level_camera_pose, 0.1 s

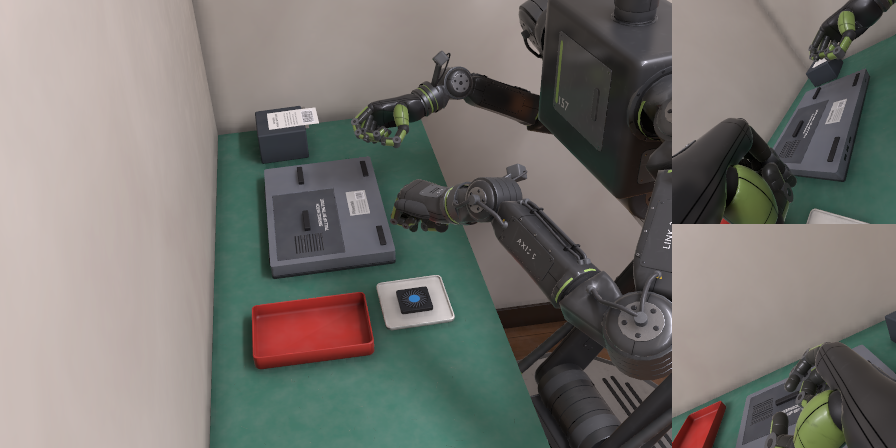R 9 806 1334, -36 39 -85, -93 -12 35, 12, tips 17 28 107, 17 67 108, 6 43 75, -10 40 66, -22 39 59. L 67 829 1093, -26 93 27, 66 38 -65, 0, tips 22 -44 81, 17 -47 124, 6 -44 74, -10 -40 66, -22 -39 60. Base. Camera 1769, -5 60 80, 100 8 0
R502701584464539415407488535012t500500500i500500500m500500500r500500500l500500500 L517707523474593527566538435000t500500500i500500500m500500500r500500500l500500500 B500500500

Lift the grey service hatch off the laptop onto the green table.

R498703583466552422406483530013 Lt500499499i500499501
